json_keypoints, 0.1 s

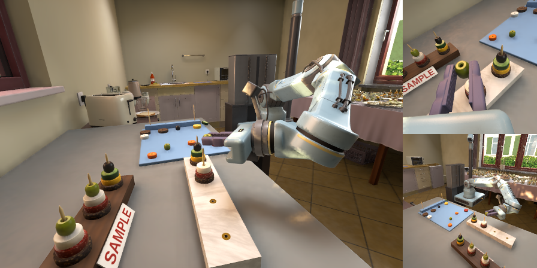R 541 -465 133, -64 -76 -12, -76 65 0, 19. Camera 903 -577 269, -92 22 -32, 24 97 -4
{"arm": {"points": [618.1, -374.3, 146.6, 555.7, -477.6, 132.5, 526.1, -452.5, 132.5]}}

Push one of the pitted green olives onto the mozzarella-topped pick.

{"arm": {"points": [611.5, -382.1, 141.6, 547.9, -484.4, 127.5, 521.2, -461.8, 127.5]}}
